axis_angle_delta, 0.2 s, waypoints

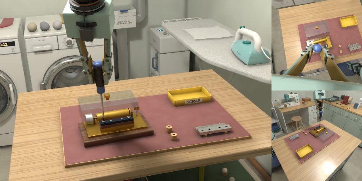R 671 -456 240, -8 -33 -94, -95 31 -2, 32. Camera 755 580 652, -17 -90 -41, -98 20 -3

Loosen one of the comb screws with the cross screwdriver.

position: -0.4 0.0 -0.3; rotation: 0.05 0.08 1.00 19.1; gripper: 0.1
